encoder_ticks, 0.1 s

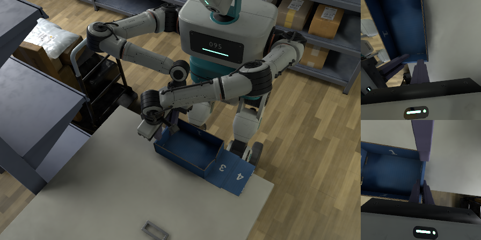R joints 108 25 -106 129 -105 82 -68, 400 -82 870, 41 -5 -91, -12 -99 0, 8. L joints 112 -5 -112 61 132 -79 141, 469 -87 928, -13 -14 -98, 99 -12 -12, 0. Torso joints 280. Base. Camera 946 321 1879, -49 -31 -81, -44 89 -8
3275,2336,842,3511,848,2981,1274,8,3325,1996,778,2746,3550,1152,3653,0,280,0,0,2048

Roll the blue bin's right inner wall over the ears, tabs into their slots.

3270,2336,836,3510,843,2977,1273,5,3320,1996,776,2745,3548,1155,3651,0,279,0,0,2048
